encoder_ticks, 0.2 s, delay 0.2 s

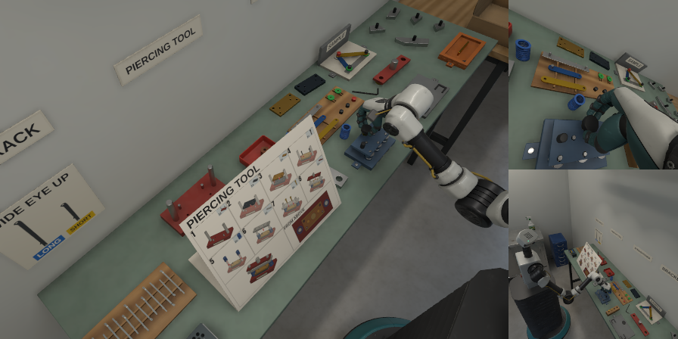R joints 31 24 95 6 -91 29, 549 -422 79, 0 1 -100, 84 -54 -1, 25, tips 14 27 124, 24 67 125, 6 67 125, -11 43 56, -22 42 51. Torso joints 337. Base. Camera 384 379 917, 35 -46 -82, -81 -58 -2
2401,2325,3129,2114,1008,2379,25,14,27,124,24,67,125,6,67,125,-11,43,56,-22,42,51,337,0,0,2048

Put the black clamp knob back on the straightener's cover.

2545,2175,2876,1722,853,2841,10,18,56,113,21,51,120,5,52,119,-11,44,56,-22,42,51,337,0,0,2048
